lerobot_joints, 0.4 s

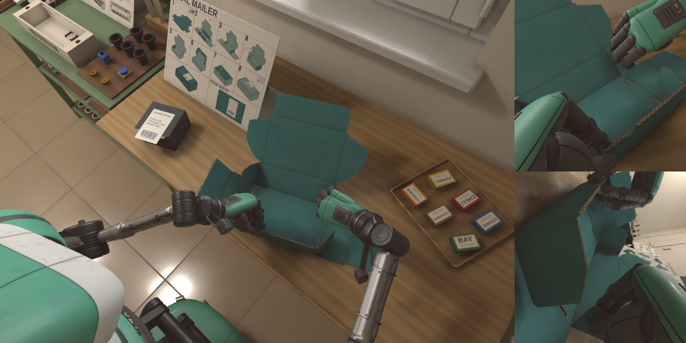R joints 47 25 -26 77 87 -72 -108, 612 -95 47, 53 35 -77, -37 91 17, 0, tips 14 41 124, 18 52 124, 4 54 125, -14 55 122, -28 52 109. L joints 22 22 -35 128 15 -80 57, 451 4 55, 2 -44 -90, -100 -3 -1, 0, tips 16 -33 124, 21 -46 124, 5 -43 122, -12 -44 120, -28 -49 109. Torso joints 204. Base. Camera 257 -258 870, 33 39 -86, 66 -75 -9
{"right_j1.pos": 47.4, "right_j2.pos": 25.2, "right_j3.pos": -25.7, "right_j4.pos": 76.6, "right_j5.pos": 86.5, "right_j6.pos": -72.5, "right_j7.pos": -107.9, "right_grip.pos": 0, "right_thumb_x.pos": 13.9, "right_thumb_y.pos": 40.7, "right_thumb_z.pos": 124.3, "right_index_x.pos": 18.4, "right_index_y.pos": 52.3, "right_index_z.pos": 124.2, "right_middle_x.pos": 3.9, "right_middle_y.pos": 53.9, "right_middle_z.pos": 125.1, "right_ring_x.pos": -13.8, "right_ring_y.pos": 55.2, "right_ring_z.pos": 122.4, "right_little_x.pos": -27.9, "right_little_y.pos": 51.6, "right_little_z.pos": 108.9, "left_j1.pos": 22.3, "left_j2.pos": 21.7, "left_j3.pos": -35.0, "left_j4.pos": 127.6, "left_j5.pos": 14.5, "left_j6.pos": -79.7, "left_j7.pos": 57.2, "left_grip.pos": 0, "left_thumb_x.pos": 16.2, "left_thumb_y.pos": -32.9, "left_thumb_z.pos": 124.1, "left_index_x.pos": 20.6, "left_index_y.pos": -46.3, "left_index_z.pos": 124.3, "left_middle_x.pos": 4.5, "left_middle_y.pos": -43.3, "left_middle_z.pos": 122.3, "left_ring_x.pos": -12.2, "left_ring_y.pos": -44.0, "left_ring_z.pos": 120.1, "left_little_x.pos": -27.9, "left_little_y.pos": -48.9, "left_little_z.pos": 109.2, "t1.pos": 204.0, "forward.pos": 0.0, "left.pos": 0.0, "turn_left.pos": 0.0}

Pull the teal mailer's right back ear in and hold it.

{"right_j1.pos": 42.7, "right_j2.pos": 26.4, "right_j3.pos": -24.2, "right_j4.pos": 81.2, "right_j5.pos": 87.0, "right_j6.pos": -69.8, "right_j7.pos": -109.0, "right_grip.pos": 0, "right_thumb_x.pos": 20.0, "right_thumb_y.pos": 73.8, "right_thumb_z.pos": 107.3, "right_index_x.pos": 19.9, "right_index_y.pos": 36.8, "right_index_z.pos": 116.7, "right_middle_x.pos": 4.3, "right_middle_y.pos": 45.1, "right_middle_z.pos": 120.3, "right_ring_x.pos": -12.1, "right_ring_y.pos": 46.7, "right_ring_z.pos": 118.7, "right_little_x.pos": -27.8, "right_little_y.pos": 51.5, "right_little_z.pos": 108.9, "left_j1.pos": 22.2, "left_j2.pos": 21.7, "left_j3.pos": -35.1, "left_j4.pos": 127.2, "left_j5.pos": 14.7, "left_j6.pos": -79.4, "left_j7.pos": 56.9, "left_grip.pos": 0, "left_thumb_x.pos": 12.4, "left_thumb_y.pos": -60.1, "left_thumb_z.pos": 113.1, "left_index_x.pos": 18.0, "left_index_y.pos": -23.9, "left_index_z.pos": 111.5, "left_middle_x.pos": 4.7, "left_middle_y.pos": -41.3, "left_middle_z.pos": 121.2, "left_ring_x.pos": -11.8, "left_ring_y.pos": -43.1, "left_ring_z.pos": 119.6, "left_little_x.pos": -27.8, "left_little_y.pos": -48.8, "left_little_z.pos": 109.2, "t1.pos": 203.8, "forward.pos": 0.0, "left.pos": 0.1, "turn_left.pos": 0.0}
